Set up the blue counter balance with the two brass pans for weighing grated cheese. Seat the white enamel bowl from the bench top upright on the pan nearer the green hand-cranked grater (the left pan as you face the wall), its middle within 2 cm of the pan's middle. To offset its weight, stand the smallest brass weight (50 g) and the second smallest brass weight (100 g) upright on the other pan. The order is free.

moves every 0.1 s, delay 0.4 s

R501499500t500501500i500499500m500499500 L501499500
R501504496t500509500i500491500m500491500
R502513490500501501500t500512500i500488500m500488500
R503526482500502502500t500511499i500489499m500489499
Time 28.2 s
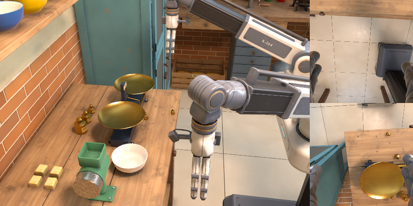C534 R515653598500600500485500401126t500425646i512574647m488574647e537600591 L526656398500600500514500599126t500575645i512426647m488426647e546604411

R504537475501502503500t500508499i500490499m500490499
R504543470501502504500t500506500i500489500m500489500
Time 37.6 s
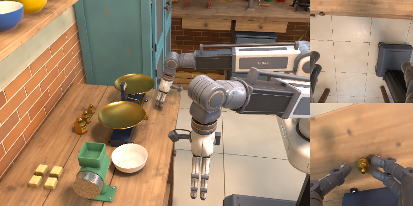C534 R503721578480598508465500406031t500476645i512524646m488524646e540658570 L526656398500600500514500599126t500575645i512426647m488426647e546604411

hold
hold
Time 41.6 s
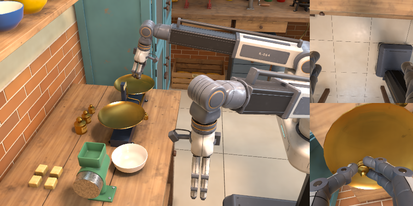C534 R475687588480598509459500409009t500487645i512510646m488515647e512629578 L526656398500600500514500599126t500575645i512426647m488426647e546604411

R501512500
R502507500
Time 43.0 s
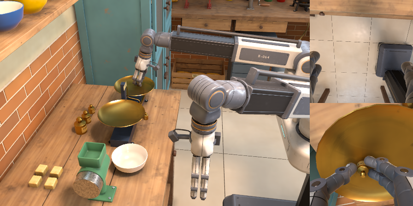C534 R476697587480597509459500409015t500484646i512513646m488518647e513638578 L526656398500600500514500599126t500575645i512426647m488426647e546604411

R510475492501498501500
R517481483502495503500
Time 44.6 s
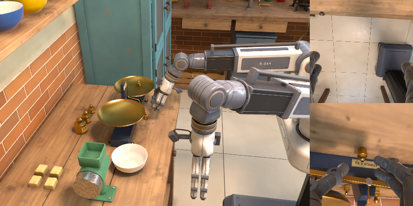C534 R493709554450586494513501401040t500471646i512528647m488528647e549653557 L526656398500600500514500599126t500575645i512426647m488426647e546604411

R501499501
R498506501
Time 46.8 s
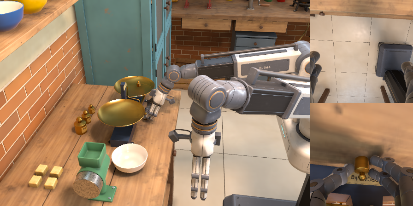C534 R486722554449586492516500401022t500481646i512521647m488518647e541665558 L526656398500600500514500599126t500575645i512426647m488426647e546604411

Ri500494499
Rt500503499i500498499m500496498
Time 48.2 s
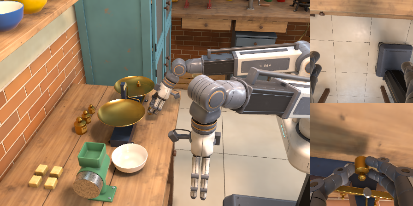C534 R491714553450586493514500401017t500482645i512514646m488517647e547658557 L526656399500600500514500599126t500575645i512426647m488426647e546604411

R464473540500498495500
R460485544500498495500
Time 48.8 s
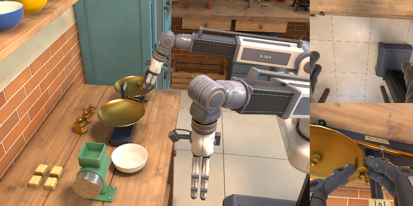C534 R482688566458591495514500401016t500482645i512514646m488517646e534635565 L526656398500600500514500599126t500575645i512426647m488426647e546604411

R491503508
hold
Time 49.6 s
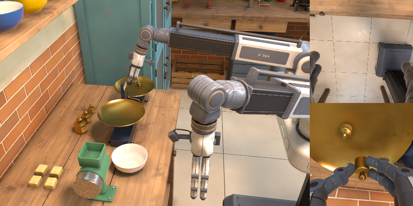C534 R465689580463593495514500401016t500482645i512514646m488517646e512634579 L526656399500600500514500599126t500575645i512426647m488426647e546604411

hold
hold
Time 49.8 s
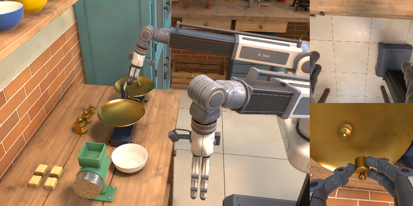C534 R465689580463593495514500401016t500482645i512514646m488517646e512634579 L526656399500600500514500599126t500575645i512426647m488426647e546604411

R502509499
R502519498
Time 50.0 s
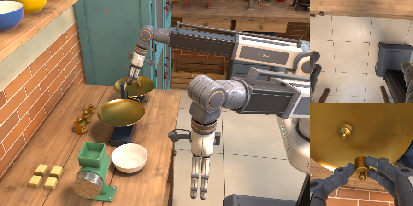C534 R465689580463593495515500401016t500482645i512514646m488517646e512634579 L526656399500600500514500599126t500575645i512426647m488426647e546604411

R502523499
R501518500
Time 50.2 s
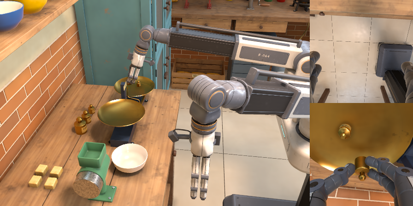C534 R465689580463593495515500401016t500482645i512514646m488517646e512634579 L526656398500600500514500599126t500575645i512426647m488426647e546604411

R502510500
hold
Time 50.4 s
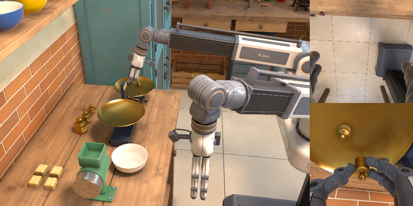C534 R465690580463593495514500401016t500482645i512514646m488517646e512635579 L526656398500600500514500599126t500575645i512426647m488426647e546604411

hold
hold
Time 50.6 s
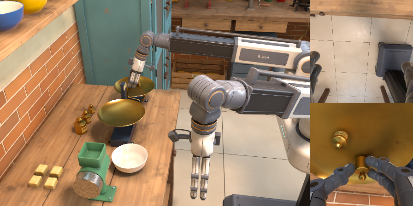C534 R465697579463593495515500401016t500482645i512514646m488517646e512639578 L526656398500600500514500599126t500575645i512426647m488426647e546604411

R501499500t500505499i500497499m500496499
R501498500t500500501i500499500m500499500
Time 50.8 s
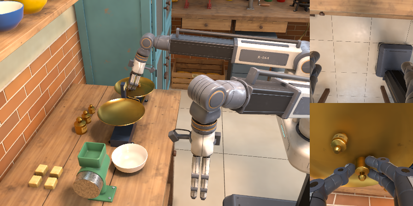C534 R465698579463593495514500401016t500483645i512514646m488517646e512641578 L526656399500600500514500599126t500575645i512426647m488426647e546604411

R501497500t500499500i500502500m500502500
Rt500498499i500503500m500503500
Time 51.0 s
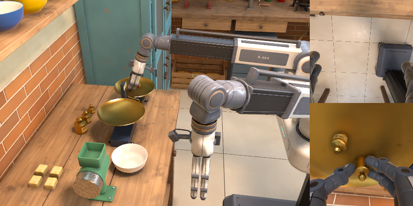C534 R465698579463593495514500401016t500483645i512514646m488517646e513641578 L526656398500600500514500599126t500575645i512426647m488426647e546604411

Rt500497499i500504500m500504500
Rt500492500i500510500m500508500
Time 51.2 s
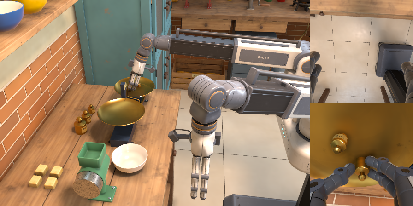C534 R465698579463593495514500401016t500482645i512514646m488517646e513641578 L526656398500600500514500599126t500575645i512426647m488426647e546604411

Rt500492501i500511500m500508500
R502495501
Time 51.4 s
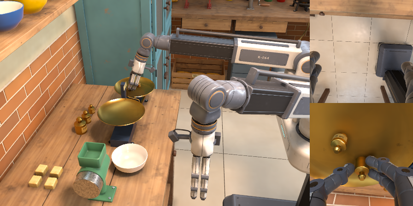C534 R465698579463593495514500401019t500481645i512515646m488518647e512641578 L526656398500600500514500599126t500575645i512426647m488426647e546604411

R504486501
R507476499500499500500
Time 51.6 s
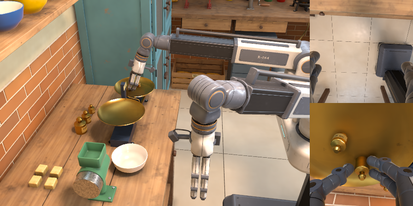C534 R465698579463593495514500401023t500479645i512518646m488520647e512641578 L526656398500600500514500599126t500575645i512426647m488426647e546604411

R512471492501496499500t500499500
R519472481503493498500
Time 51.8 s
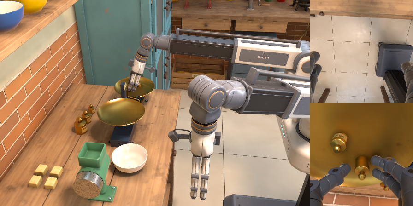C534 R465698579463593495514500401035t500473645i512525646m488526647e512641578 L526656398500600500514500599126t500575645i512426647m488426647e546604411

R526478466506488497500
R529485454508485497500
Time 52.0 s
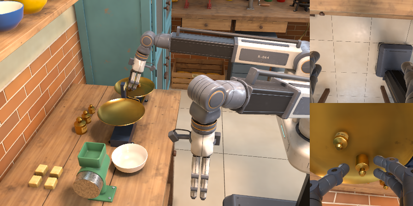C534 R466695579463593495515500401038t500472646i512527646m488527647e513639578 L526656399500600500514500599126t500575645i512426647m488426647e546604411

R528490446508483497500
R524492443508483497500
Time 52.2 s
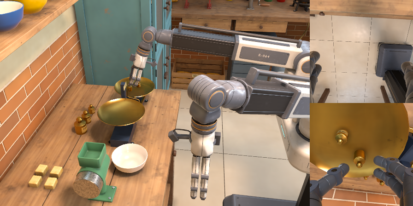C534 R469689577464593494518501402039t500472646i512528646m488528647e514635578 L526656399500600500514500599126t500575645i512426647m488426647e546604411

R519494441508484497500
R515495440509485498500
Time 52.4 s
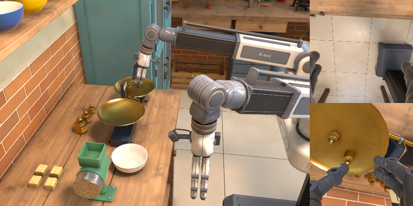C534 R474685570466594496527505404039t500471646i512528646m488528647e518630572 L526656399500600500514500599126t500575645i512426647m488426647e546604411

R512496439509486499500
R511498439508486499500
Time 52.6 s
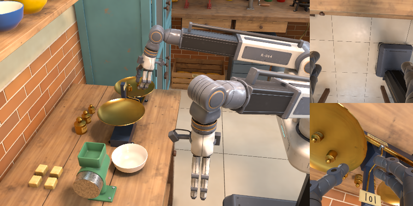C534 R480684559468595497538510408039t500471646i512528646m488528647e523629562 L526656398500600500514500599126t500575645i512426647m488426647e546604411

R510500439508486499500
R510503439508486500500
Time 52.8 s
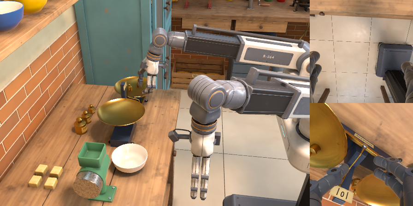C534 R483683547470595500548515413039t500471646i512528646m488528647e526627552 L526656398500600500514500599126t500575645i512426647m488426647e546604411

R510505439508486501500
R509509440508485501500
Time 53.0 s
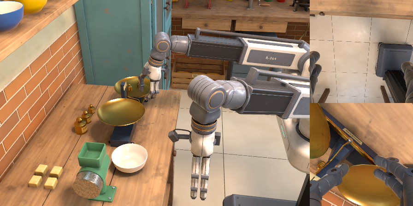C534 R485682538470595502554519418039t500471646i512528646m488528647e528627540 L526656398500600500514500599126t500575645i512426647m488426647e546604411

R508512441508485502500
R508516441508485502500
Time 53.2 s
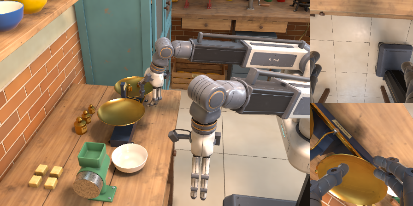C534 R488683523470595506564524427039t500471646i512528646m488528647e529627528 L526656398500600500514500599126t500575645i512426647m488426647e546604411

R507519442508485503500
R505523444508486503500
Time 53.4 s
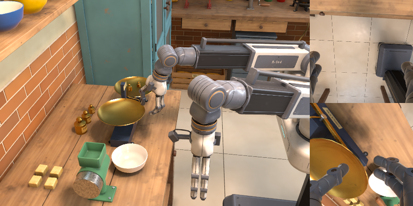C534 R490684511469595508571529435039t500471646i512528646m488528647e532628517 L526656398500600500514500599126t500575645i512426647m488426647e546604411

R503526446507486503500
R501528452506487503500
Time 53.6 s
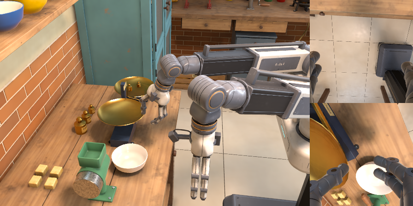C534 R491686502467594510575532442039t500471646i512528646m488528647e534631505 L526656398500600500514500599126t500575645i512426647m488426647e546604411

R499526465504490502500
R498520479502494502500
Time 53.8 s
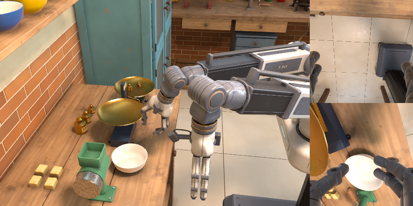C534 R492691487464592512581538455039t500471646i512528646m488528647e536635494 L526656398500600500514500599126t500575645i512426647m488426647e546604411

R498511491501497501500
hold
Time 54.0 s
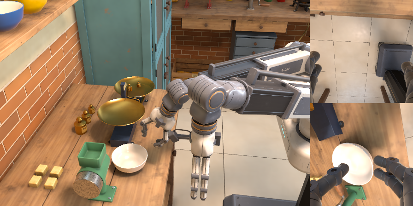C534 R493697476461591513584541465039t500471646i512528646m488528647e538640484 L526656398500600500514500599126t500575645i512426647m488426647e546604411

hold
hold
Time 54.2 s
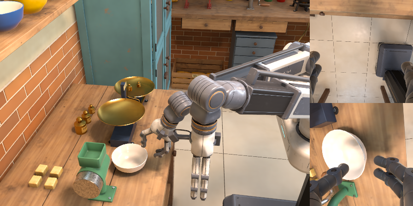C534 R493703470459590514585543472039t500471646i512528646m488528647e538645477 L526656398500600500514500599126t500575645i512426647m488426647e546604411

hold
hold
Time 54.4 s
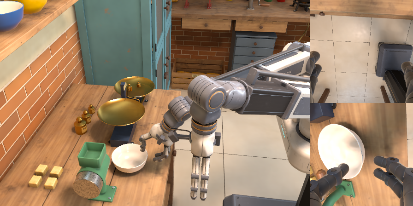C534 R492705468458590514586544473039t500471646i512528646m488528647e538648474 L526656398500600500514500599126t500575645i512426647m488426647e546604411

R501498502
hold
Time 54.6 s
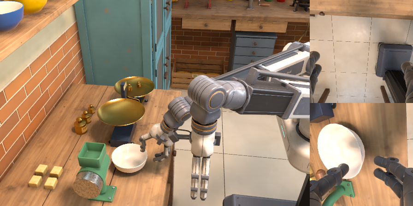C534 R492705468458590513586544473039t500471646i512528646m488528647e538648474 L526656398500600500514500599126t500575645i512426647m488426647e546604411

R501498502
hold
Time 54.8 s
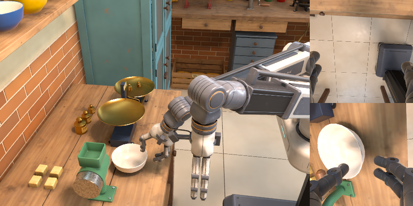C534 R492705468458590513586544473039t500471646i512528646m488528647e538648474 L526656398500600500514500599126t500575645i512426647m488426647e546604411

hold
R497507503t500505500i500495500m500495500
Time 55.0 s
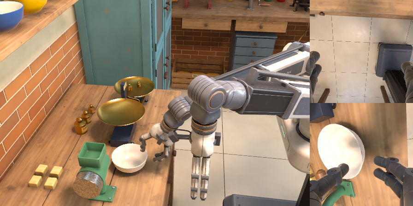C534 R492705468458590513586544473039t500471646i512528646m488528647e538648475 L526656398500600500514500599126t500575645i512426647m488426647e546604411

R494517504
R491524506t500505500m500495500
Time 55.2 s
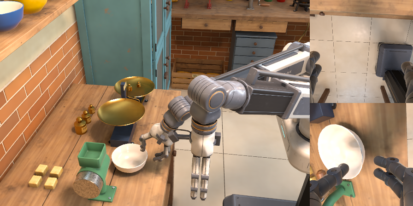C534 R492704469458590513586544473039t500471646i512528646m488528647e538648475 L526656398500600500514500599126t500575645i512426647m488426647e546604411

R491524506t500503499m500498499
R491520505t500506498i500496499m500495499
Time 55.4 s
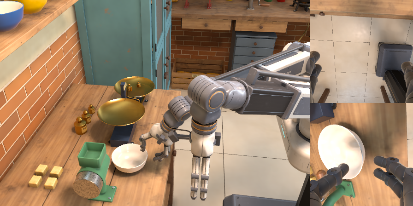C534 R492704469458590513586544473039t500471646i512528646m488527647e538648475 L526656398500600500514500599126t500575645i512426647m488426647e546604411

R494515503t500501500i500499500m500499500
R497507502t500499501
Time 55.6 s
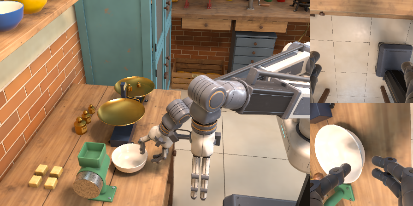C534 R490709469458590513586544473031t500475646i512524646m488524647e537651475 L526656398500600500514500599126t500575645i512426647m488426647e546604411

Rm500502501
hold
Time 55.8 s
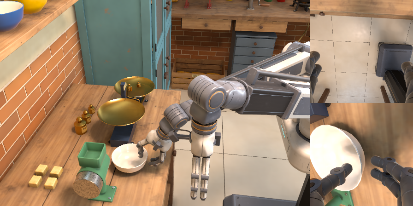C534 R488714470458590513586544473028t500477645i512523646m488522646e535655476 L526656398500600500514500599126t500575645i512426647m488426647e546604411

Rt500499500m500501500
hold
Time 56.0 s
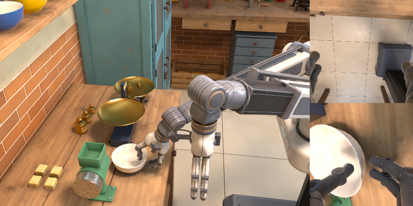C534 R487717471458590513586544473025t500479645i512521646m488521646e533658476 L526656398500600500514500599126t500575645i512426647m488426647e546604411

Rt500505500i500496500m500494500
Rt500505500m500495500
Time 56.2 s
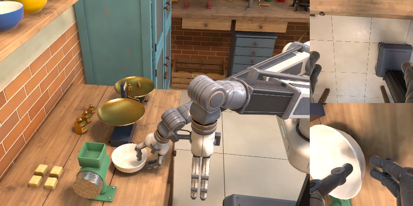C534 R487717471458590513586544473027t500478645i512522646m488521647e533659476 L526656398500600500514500599126t500575645i512426647m488426647e546604411

Rt500505500i500496500m500495500
Rt500505500i500496500m500495500
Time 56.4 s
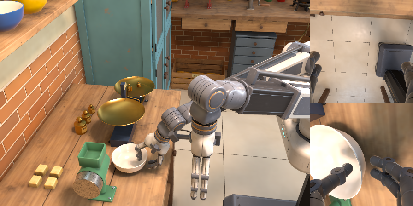C534 R487717471458590513586544473027t500477646i512522646m488522647e533659476 L526656398500600500514500599126t500575645i512426647m488426647e546604411

Rt500505500i500496500m500495500
Rt500505500i500496500m500495500
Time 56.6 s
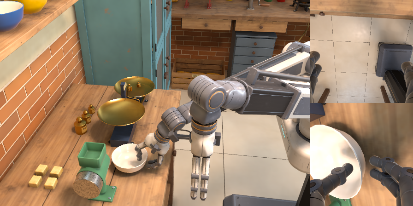C534 R487717471458590513586544473026t500478645i512521646m488521647e533659476 L526656398500600500514500599126t500575645i512426647m488426647e546604411

Rt500505500i500496500m500494500
Rt500505500i500496500m500495500
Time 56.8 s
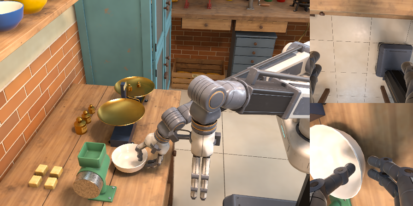C534 R487717471458590513586544473018t500482645i512518646m488517647e533659476 L526656398500600500514500599126t500575645i512426647m488426647e546604411

Rt500505500i500496500m500494500
Rt500505500i500496500m500500499
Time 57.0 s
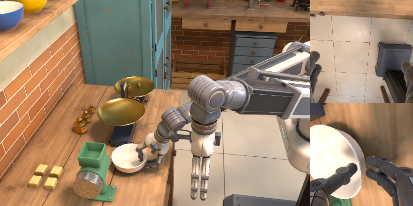C534 R487717471458590513586544473012t500486645i512515646m488514647e533659476 L526656398500600500514500599126t500575645i512426647m488426647e546604411

Rt500500499i500496500m500500499
Rt500499499i500495500
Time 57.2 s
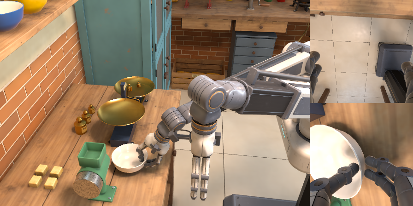C534 R487717471458590513586544473006t500489645i512513646m488511647e533659476 L526656398500600500514500599126t500575645i512426647m488426647e546604411

Ri500495500
Rt500507497i500497498m500495498
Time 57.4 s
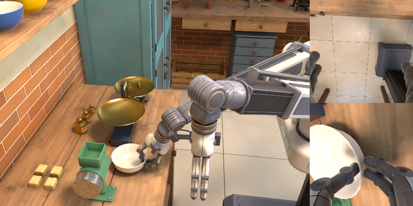C534 R487717471458590513586544473003t500490646i512511646m488510647e533659476 L526656398500600500514500599126t500575645i512426647m488426647e546604411

Rt500518492i500490495m500487495
Rt500527485i500483491m500481491
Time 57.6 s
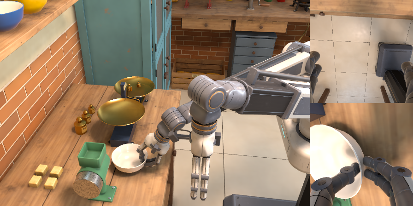C534 R487717471458590513586544473002t500491646i512509647m488511647e533659476 L526656398500600500514500599126t500575645i512426647m488426647e546604411

R503493501t500527483i500480489m500479489
R506483503
